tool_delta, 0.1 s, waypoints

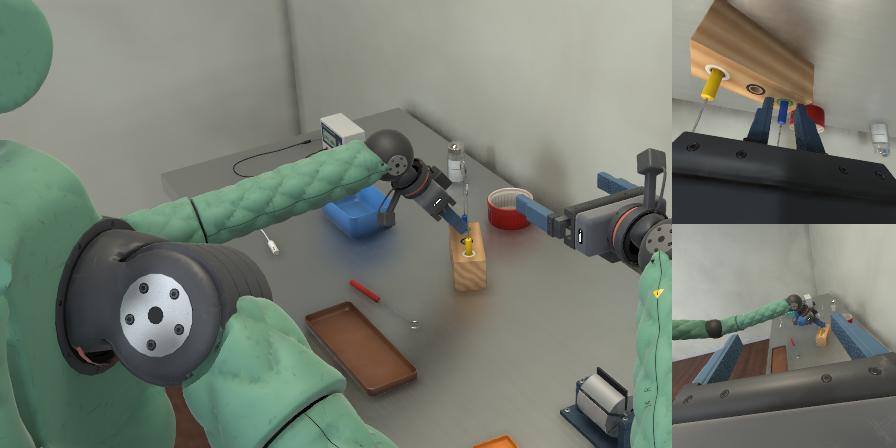R 227 671 1215, -43 7 90, 90 4 43, 110. L 131 1006 1747, 55 80 23, -39 0 92, 26. Camera 1090, -4 49 87, 100 8 0

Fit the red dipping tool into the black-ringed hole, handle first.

R500500500500500500500 L516498481500500500500
